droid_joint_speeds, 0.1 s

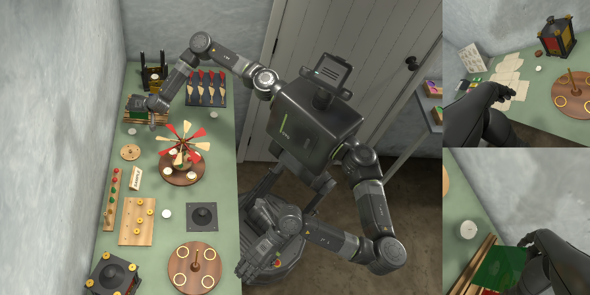R joints 70 86 -103 94 28 -71 69, 311 -679 96, -38 -46 -80, 73 -69 5, 60, tips 14 -5 124, 15 96 125, 6 44 66, -10 41 59, -22 40 54. L joints 86 53 -78 116 59 -81 62, 485 203 286, 0 0 -100, -100 0 0, 96, tips 15 12 123, 21 -106 124, 4 -106 125, -13 -107 122, -28 -104 102. Torso joints 362. Base. Camera 939 374 1521, -45 -37 -81, -74 67 10

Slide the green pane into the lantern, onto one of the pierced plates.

[0.01, 0.02, 0.02, 0.02, 0.01, -0.02, -0.03, 0.53, 0.000, 0.000, 0.000, 0.000, 0.000, 0.000, 0.000, 0.000, 0.000, 0.000, 0.000, 0.000, 0.000, 0.000, 0.000, 0.00, 0.00, 0.00, 0.00, 0.00, 0.00, 0.00, 0.00, 0.000, 0.000, 0.000, 0.000, 0.000, 0.000, 0.000, 0.000, 0.000, 0.000, 0.000, 0.000, 0.000, 0.000, 0.000, 0.000, 0.000, 0.000, 0.00]
